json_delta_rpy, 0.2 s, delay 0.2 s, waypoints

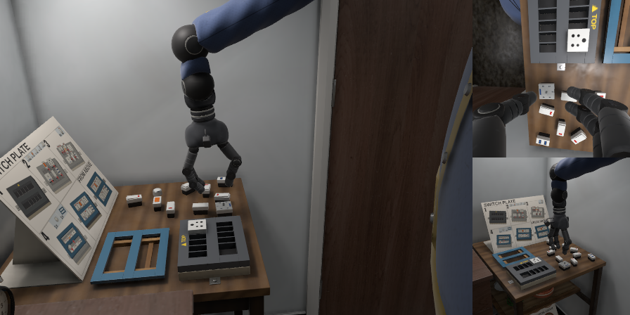R 683 -446 112, -9 -6 -99, 87 48 -10, 54, tips 0 -38 176, 15 38 178, -15 38 178. Base. Camera 195 372 567, 42 -82 -38, -89 -45 -3

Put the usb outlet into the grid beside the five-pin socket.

{"arm": {"position": {"x": 20.8, "y": -49.6, "z": -9.0}, "rotation": {"roll": 0.3, "pitch": -1.9, "yaw": -1.5}, "thumb": {"thumb_x": 0.0, "thumb_y": -0.2, "thumb_z": 0.0}, "index": {"index_x": 0.0, "index_y": 0.2, "index_z": 0.3}, "middle": {"middle_x": 0.0, "middle_y": -0.2, "middle_z": 0.1}}}
